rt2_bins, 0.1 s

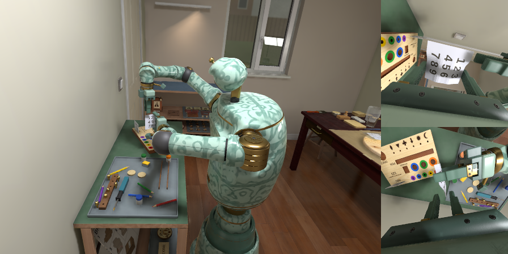R 459 -315 290, 1 -1 -100, -38 92 -1, 24. L 420 -335 216, 38 -93 1, -1 0 100, 83. Base. Camera 367 873 735, -11 -90 -41, -99 10 6

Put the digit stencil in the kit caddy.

0 128 129 123 128 128 128 198 128 128 128 128 128 128 64 128 128 128
